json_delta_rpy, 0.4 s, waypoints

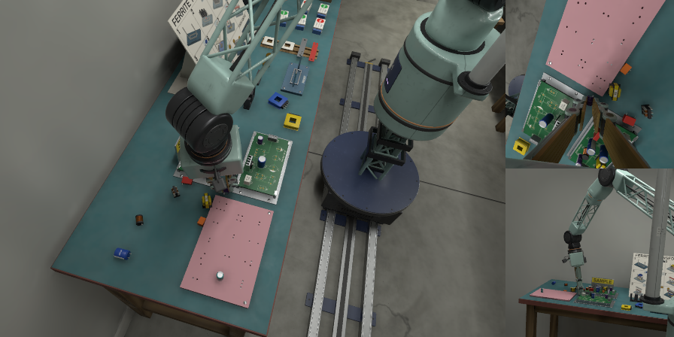R 557 633 27, -6 -23 -97, 92 36 -14, 15. Base. Camera 418 1045 772, 9 -54 -84, -96 -28 7

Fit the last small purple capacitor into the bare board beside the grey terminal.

{"arm": {"position": {"x": -2.8, "y": 3.3, "z": 22.6}, "rotation": {"roll": 0.0, "pitch": 0.0, "yaw": 4.8}, "grip": 0.00}, "base": {"forward": 0.0, "left": 0.1, "turn_left": 0.0}}
